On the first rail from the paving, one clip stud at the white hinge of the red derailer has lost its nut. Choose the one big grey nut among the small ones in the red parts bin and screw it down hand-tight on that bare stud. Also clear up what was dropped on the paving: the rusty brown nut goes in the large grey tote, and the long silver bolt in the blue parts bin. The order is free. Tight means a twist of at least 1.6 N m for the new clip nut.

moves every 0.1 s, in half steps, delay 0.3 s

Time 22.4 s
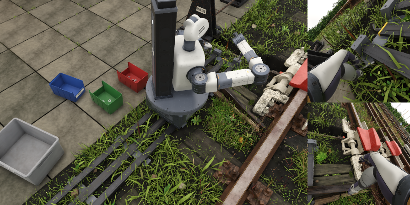C550 R664794600500600500598500518096t515488623i521606624m504606625r487607622l472604602e651746513 L626883728510599505410511458004t515463624i524444625m507443625r490460563l479460558e531801688

Lr500500497l500500498
hold
Lm499510495r500499497l500499498
hold
hold
L496498502t503480492r499499499l500499498
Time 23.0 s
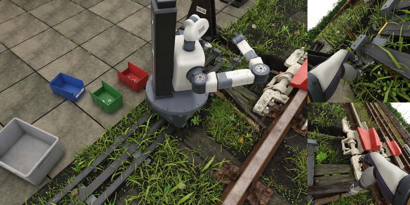C550 R664794600500600500598500518096t515488623i521606624m504606625r487607622l472604602e651746513 L626883728510599505410511458004t515463624i524444625m506443625r490459558l479459553e531801688

L492498504
L486496509
L485496513r500499499
L481496515
L481494515
L485484513
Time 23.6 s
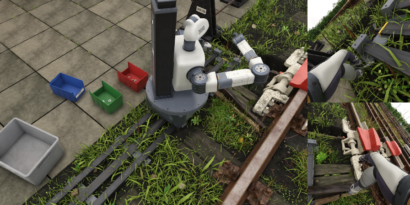C550 R664794600500600500598500518096t515488623i521606624m504606625r487607622l472604602e651746513 L624883729510599505410511458004t515463624i524444625m506443625r490458557l478458551e530799689

L490476510
L494468504
L498456502
L500434502
L504418502
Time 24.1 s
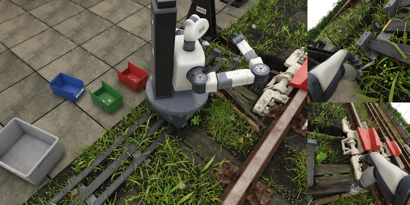C550 R664794600500600500598500518096t515488623i521606624m504606625r487607622l472604602e651746513 L620879732510599505410511458004t515463624i524444625m505443625r490458556l478458551e528793692

L510418500498494502500
L514428499498484502500
L514448503498474502500
L514464503496466502500
L516470503496464502500
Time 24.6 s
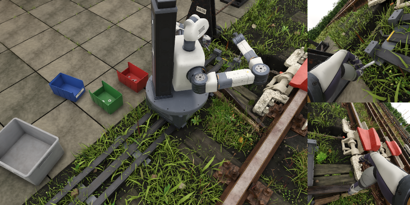C550 R664794600500600500598500518096t515488623i521606624m504606625r487607622l472604602e651746513 L621861733509600504411510455004t515463624i524444625m505443625r490458556l478458551e524782695

L518470503496464502500e520518499
L518472505496464504500e526512503
L518474505496462504500e532510505
L520474503496462504500
L520472503498462502500
